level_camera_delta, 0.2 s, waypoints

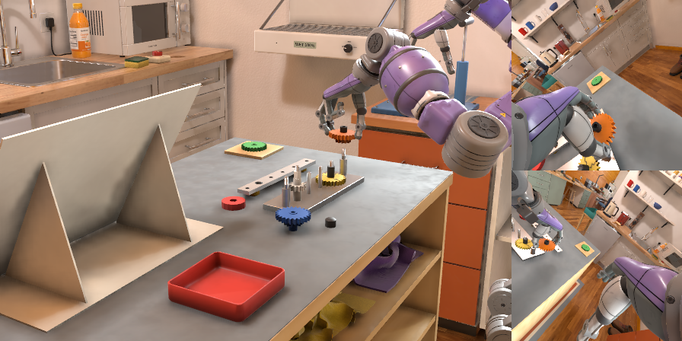R 402 274 1619, 0 100 0, -94 0 34, 96, tips 15 -12 123, 21 106 124, 4 106 125, -13 107 122. L 191 385 1467, -1 100 -1, 80 0 -61, 57, tips 15 -9 125, 24 -81 125, 6 -81 125, -10 -42 56. Base. Camera 489, 0 31 95, 100 1 0

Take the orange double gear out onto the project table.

R500500500 L510539521501496499485t501485499i499507499m500506499r500500500 B500500500
